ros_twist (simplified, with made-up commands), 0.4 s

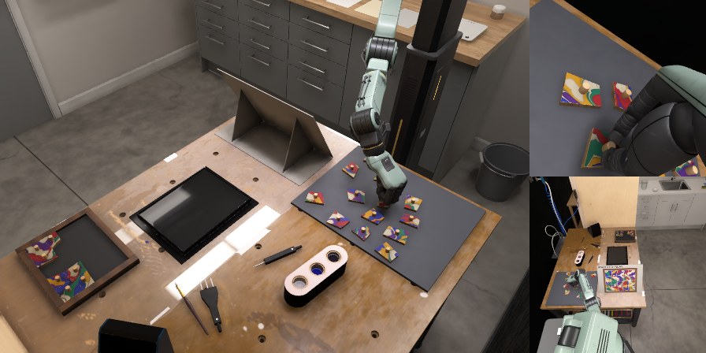R -303 624 39, 0 0 -100, -97 23 0, 0, tips 20 41 149, 22 68 151, 8 52 89, -13 48 79. Base. Camera -611 1584 1027, 46 -55 -69, -76 -64 0

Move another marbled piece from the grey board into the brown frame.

twist: {linear: {x: 0.001, y: -0.001, z: 0.025}, angular: {x: 0.00, y: 0.00, z: 0.00}}
gripper: {position: 0.000}
thumb: {thumb_x: 0.000, thumb_y: 0.000, thumb_z: 0.000}
index: {index_x: 0.000, index_y: 0.000, index_z: 0.000}
middle: {middle_x: 0.000, middle_y: 0.000, middle_z: -0.006}
ring: {ring_x: 0.000, ring_y: 0.000, ring_z: -0.002}
cmd_vel: {linear: {x: 0.000, y: 0.000}, angular: {z: 0.000}}
